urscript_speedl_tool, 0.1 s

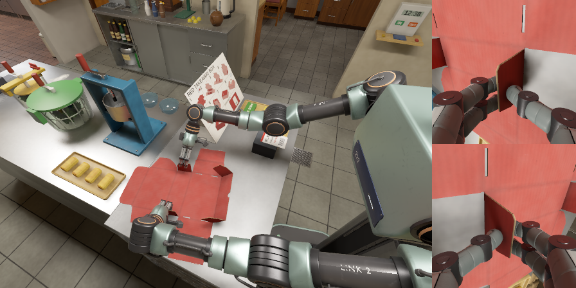R -151 739 514, -28 80 -53, -3 -56 -83, 2, tips 0 -10 146, 12 9 147, -12 8 147. L -194 738 298, -1 81 59, -23 57 -79, 1, tips 0 11 146, 12 -7 148, -12 -7 147. Base. Camera 796, -1 76 65, 100 1 0

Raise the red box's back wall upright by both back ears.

speedl(in_tool([0.000, 0.000, 0.000, 0.00, 0.00, 0.00]), a=5) # right
rq_move(254) # right
set_thumb([0.000, 0.046, -0.030]) # right
set_index([0.000, -0.044, -0.020]) # right
set_middle([0.000, -0.035, -0.019]) # right
speedl(in_tool([0.000, 0.000, 0.000, 0.00, 0.00, 0.00]), a=5) # left
rq_move(255) # left
set_thumb([0.000, -0.053, -0.026]) # left
set_index([0.000, 0.046, -0.017]) # left
set_middle([0.000, 0.048, -0.018]) # left
set_base([0.000, 0.000, 0.00])
